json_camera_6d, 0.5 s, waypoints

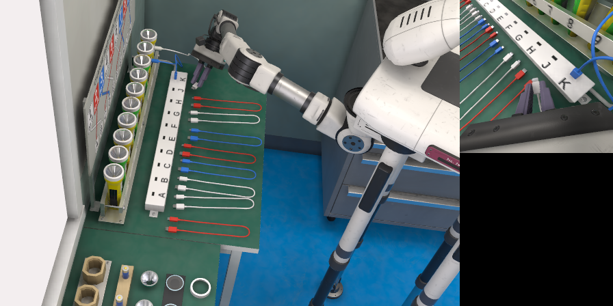R -111 -241 2136, -44 88 18, -84 -47 28, 15. Base. Camera 2285, 12 -65 -75
{"arm": {"position": [-0.111, -0.241, 2.136], "rotation": [-0.332, 0.027, -0.943, -0.836, -0.471, 0.281], "gripper": 0.015}, "base": [0.000, 0.000, 0.000]}

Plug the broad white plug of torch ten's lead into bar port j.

{"arm": {"position": [-0.116, -0.262, 2.107], "rotation": [-0.010, 0.298, -0.955, -0.853, -0.501, -0.148], "gripper": 0.000}, "base": [-0.001, 0.000, 0.000]}
